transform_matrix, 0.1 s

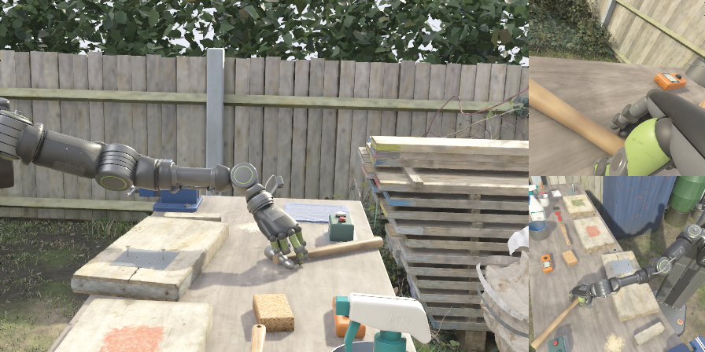R 545 -601 19, 26 -15 -95, -19 -98 10, 41, tips 17 20 113, 25 76 114, 6 79 114, -12 46 64, -26 44 58. Camera -515 -1638 537, 66 72 -22, 74 -67 3
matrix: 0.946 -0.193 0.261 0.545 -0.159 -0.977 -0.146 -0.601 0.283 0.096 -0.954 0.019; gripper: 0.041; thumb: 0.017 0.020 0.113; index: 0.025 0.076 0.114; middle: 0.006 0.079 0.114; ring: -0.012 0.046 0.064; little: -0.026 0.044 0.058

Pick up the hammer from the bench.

matrix: 0.949 -0.191 0.252 0.545 -0.156 -0.976 -0.152 -0.601 0.275 0.105 -0.956 0.018; gripper: 0.032; thumb: 0.016 0.025 0.113; index: 0.025 0.071 0.114; middle: 0.006 0.074 0.114
